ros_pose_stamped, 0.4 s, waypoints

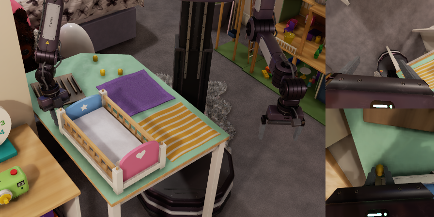R 248 -538 759, 23 19 -95, -64 76 0, 21. L 450 264 909, 0 -1 -100, 0 -100 1, 110. Base. Camera 1531 -169 1964, -75 2 -66, 0 100 4
right_pose: {position: {x: 0.2480, y: -0.5380, z: 0.7591}, orientation: {x: -0.339, y: 0.929, z: 0.052, w: 0.141}}
right_gripper: {position: 0.0214}
left_pose: {position: {x: 0.4499, y: 0.2638, z: 0.9088}, orientation: {x: 1.000, y: -0.001, z: -0.001, w: 0.004}}
left_gripper: {position: 0.1100}
base: {forward: 0.0000, left: 0.0000, turn_left: 0.000}

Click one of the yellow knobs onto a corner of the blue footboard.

right_pose: {position: {x: 0.2477, y: -0.5386, z: 0.8274}, orientation: {x: -0.339, y: 0.929, z: 0.050, w: 0.141}}
right_gripper: {position: 0.0005}
left_pose: {position: {x: 0.4498, y: 0.2642, z: 0.9087}, orientation: {x: 1.000, y: -0.001, z: 0.000, w: 0.005}}
base: {forward: -0.0001, left: 0.0000, turn_left: 0.000}
